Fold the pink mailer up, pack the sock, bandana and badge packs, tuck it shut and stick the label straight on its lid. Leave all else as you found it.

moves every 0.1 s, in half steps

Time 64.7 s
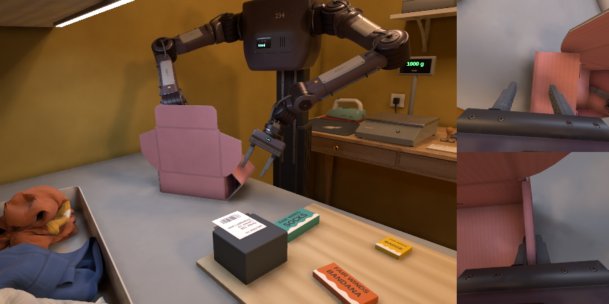C517 R446608518486593465407500536009e436491596 L515591492447583480417455532057e620500491

L450506521
L457502519500500500500
L455500518494500488500
L455502518490500474500
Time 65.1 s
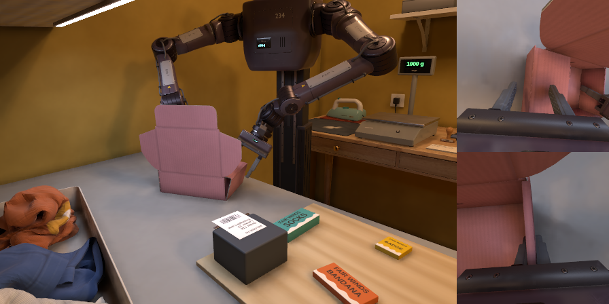C517 R446608518486593465407500536009e436491596 L506592496446582481418453531058e610504491

L453506517488500470500
L459512516488500467500e388514515
L478518511488500467500
L498522503487500469482
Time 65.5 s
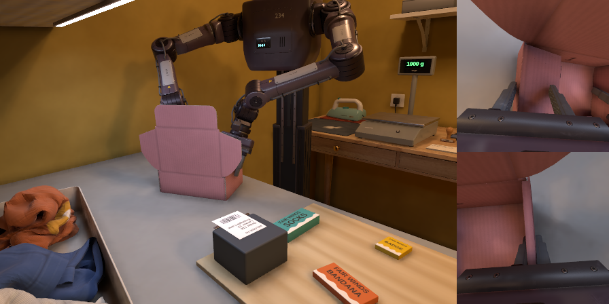C517 R446608518486593465407500536009e436491596 L496594499465590473409476535058e588507494

L507530498487500469500e431526535
Re502500491 L508534496488500470500e442532541
L512536497492500478500e464530535
L514534498496500486500
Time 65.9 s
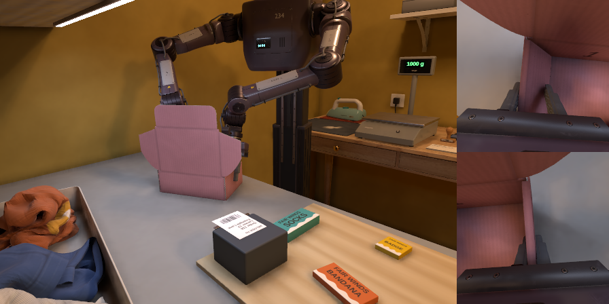C517 R445608519486593465407500536009e436491595 L498601499487593464407501536040e577513501

L511530499496500492500
R503506502 L508520496498500493460
L507508498
L504504498
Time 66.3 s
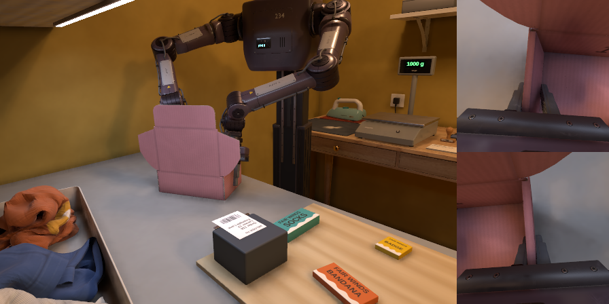C517 R444608519486593466407499536009e436491595 L499605498490593464407504536020e576514503

L507506498
L504504498
L508504496498498493500
L508502496500498497500
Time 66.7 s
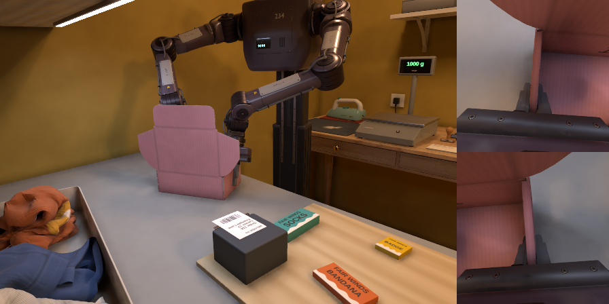C517 R444608519486593466407499536009e436491595 L500605498487593464407501537009e579514501

L508502496500498500500
L505502497502498501500
hold
hold
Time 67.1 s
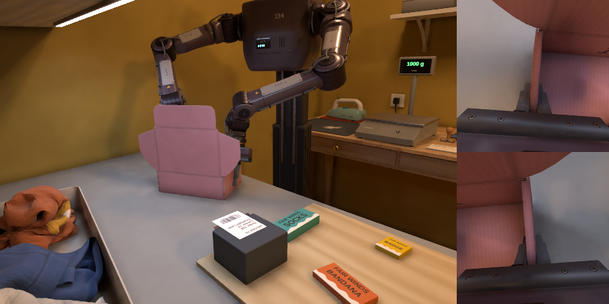C517 R444608519486593466407499536009e436491595 L501605498486593465407500537008e580514501

L504504498500498500508
L505506497
L505514497
L505524497
L505532497
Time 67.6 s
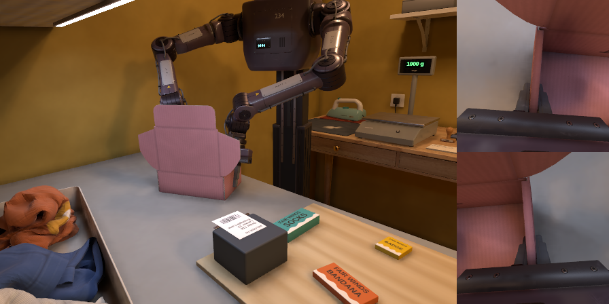C517 R444608519486593466407499536009e436491595 L501607498486593465407500536010e580515501

L505532497
L505526497
hold
hold
R510512497498498499525 L505520497499498502525
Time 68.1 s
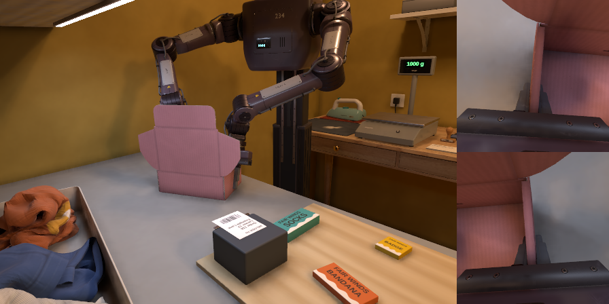C517 R444608519486593466407499536009e437491595 L501608498487593465407500536009e579515502

R508518499499498502500
R507520501502498507500 L507522495495500493500
R504520501504500514500 L509522495493500487500
R502518501505500519500 L513520493492498481500
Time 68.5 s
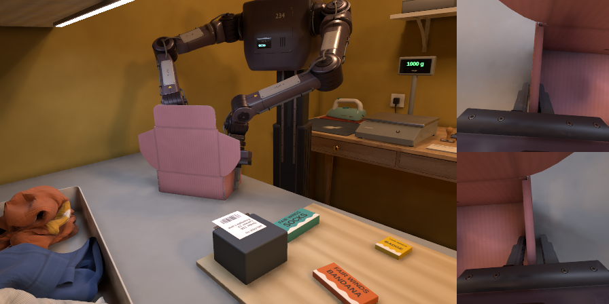C517 R444608519482593468407494536033e437491593 L501608498490593464407504537021e577516503

R503516500504500521500 L513518493489498478500
R506518499502500514500 L508518493490498487500
R508518499499502507496 L507516495
R510506497495502496500 L502494497498496506500e512494489
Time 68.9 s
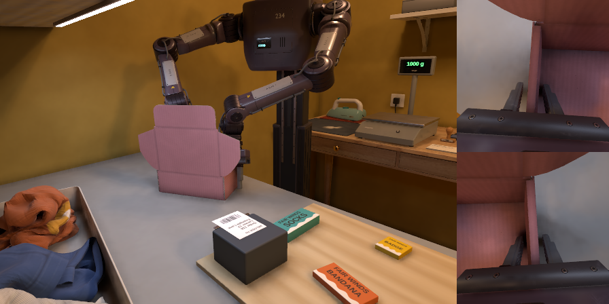C517 R443608520475592471407486535034e438492591 L502608498498592462408513537034e573516506

R512492497492502488500 L498464499502496517500
R514478496490500484500 L497426498502498517500
R514468496490500484478 L502402501501500511540e526476474
R509474502 L513398500502502507540e520472475
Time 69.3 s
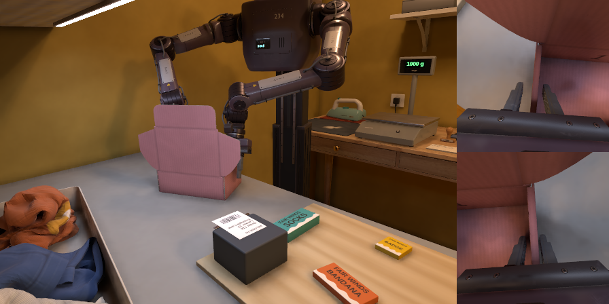C517 R445604518485593466406498535016e435489596 L501595497489593464407503536034e580513500

R503490502497500498500 L528410494505504504540e530474472
L560440476508510499538
L591466460509516495500e591472466
R506498499500500500497 L607476455511518493500e605452461
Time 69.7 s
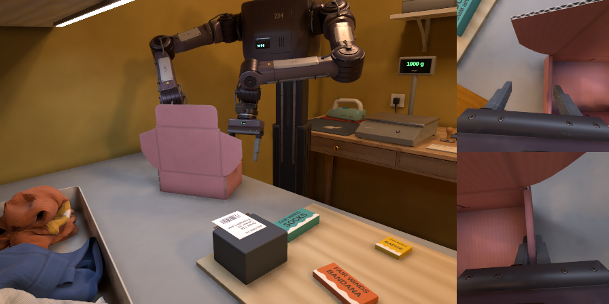C517 R445604519487593465407500536009e435489597 L513580492486594470410501543074e594507493

R505496497500502500500 L608478458511518493500e601438466
R506496479500514500500 L606478460511518493500e600440480
R507498459500524500500 L604478460512516494500e601450496
R509498451500528500500 L605478458512516494500
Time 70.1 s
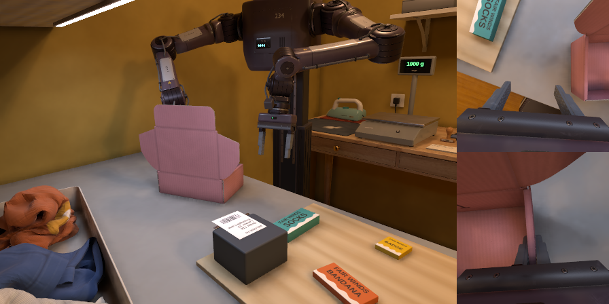C517 R446603514483593467410500544009e437490592 L537575483487597480417500555078e618494489

R512498450500530500500 L597480462511516493500
R512496450499530502500e532516444 L560486479507512495500
R511498455498528499500 L519494495
R506504464498522499500
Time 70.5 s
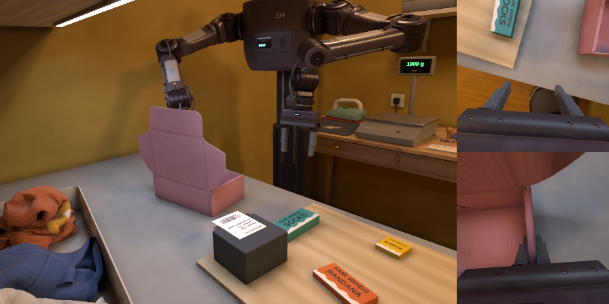C517 R449603502476593471423500564009e444494581 L551572477489598486422500562078e630489491

R503512477500516500517
R502508488
L502500501
R502506504
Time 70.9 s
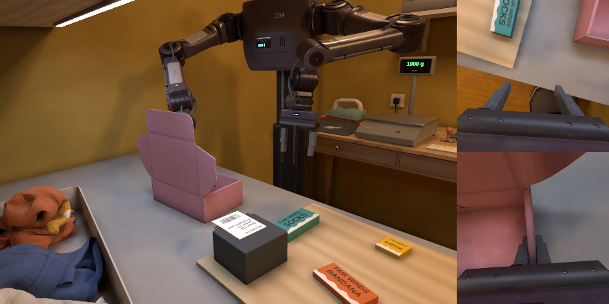C517 R449604499474593473428500569017e447497577 L550573478489598486422500562078e630490491

hold
hold
R500490503
R500454503
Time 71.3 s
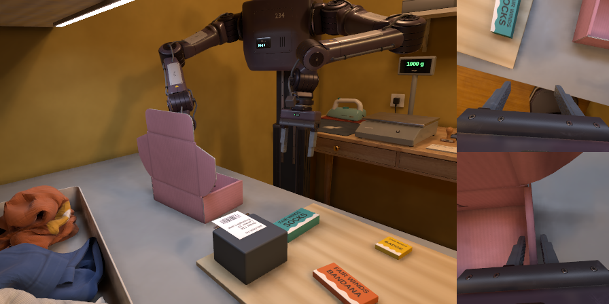C517 R449604499474593473428500569026e447497577 L550573477489598486422500562078e630490491

R500418503e477460510
R499402507e474452513
R502404514498496499474e473454524
R508428547499480494500e460458560
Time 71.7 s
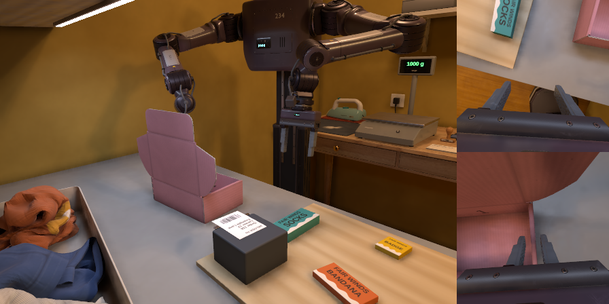C517 R450585500475593472427500568026e441487582 L550573477489598486422500562078e630490491

R517454585497464490500e453464598
R522468607497456488500
R524470611497454488500
R525472610497454488500
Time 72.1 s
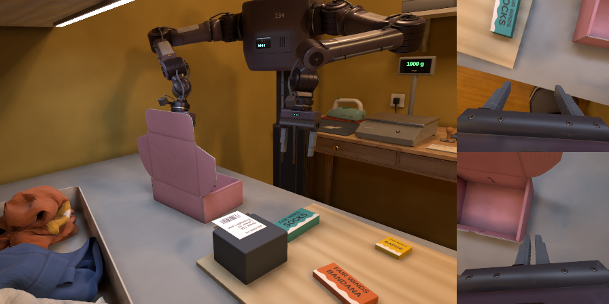C517 R454576521492593465410508542000e431480608 L550573478489598486422500562078e630490491

R524476601497456488500
R515486561499472492500
R506496518
R503500500
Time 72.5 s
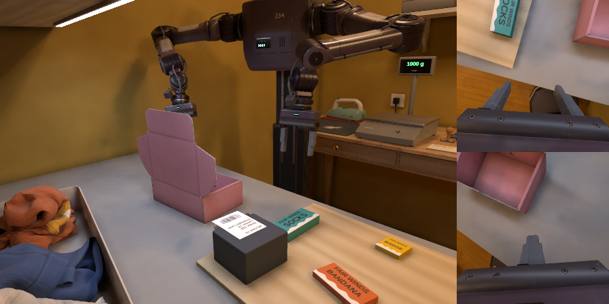C517 R457572535505593463403514522000e431477625 L550572478489598486422500562078e630490491

hold
hold
hold
R501498506 L503496505
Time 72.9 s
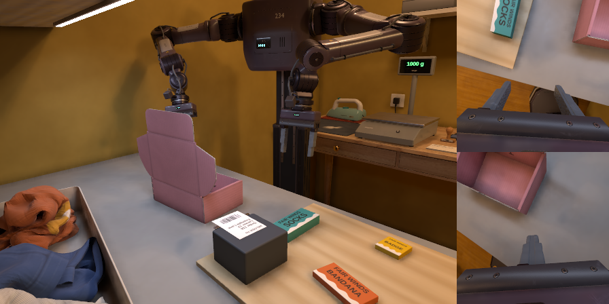C517 R457573535505593464404514522000e431477625 L550573477489598486422500562078e630490491

R498500506 L505498504
R499500504
hold
hold
B500500499
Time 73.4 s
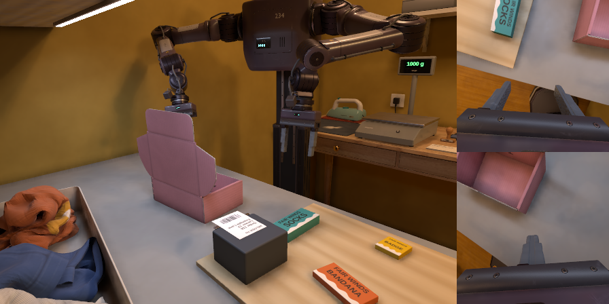C517 R457573535505593464404514522000e431477626 L551573478489598486422500562078e630490491

B505504491
B515512475
B526519457
B533524445
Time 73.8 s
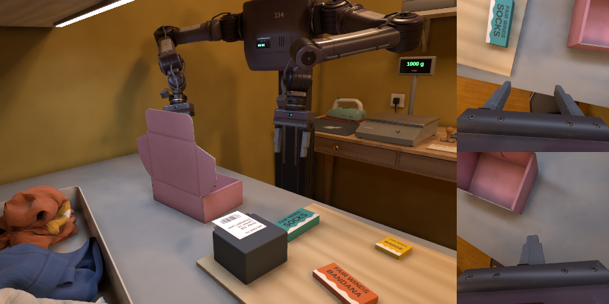C517 R453572537502593463405514530000e434477627 L542572473488598487426500568078e623490479

B536525442
B533524446
B526518458
B515511475
